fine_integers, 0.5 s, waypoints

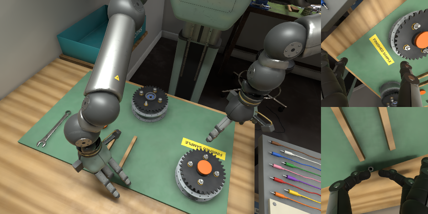R 702 -140 32, 0 1 -100, 28 96 1, 16, tips 0 -18 128, 23 102 129, 0 16 131, -23 100 131. L 463 208 144, -1 0 -100, 76 -65 0, 126, tips 0 75 146, 23 -102 129, 0 -73 147, -23 -102 129. Base. Camera 869 65 626, -64 -15 -76, -34 94 10
70227,-14007,3218,-4500,-31070,-115,1609,0,-1767,12847,2303,10248,12891,0,1612,13052,-2303,10040,13118,46333,20768,14444,-28494,-13213,110,12610,0,7450,14588,2303,-10220,12914,0,-7301,14690,-2303,-10250,12888,0,0,0

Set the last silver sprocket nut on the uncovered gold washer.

70223,-14832,1992,-8232,-30274,-57,1609,0,-1789,12849,2303,10335,12863,0,1613,13044,-2303,10303,12855,46333,20772,14445,-28495,-13213,108,10601,0,6177,14488,2303,-10227,12906,0,-5944,14615,-2303,-10259,12878,0,-1,3
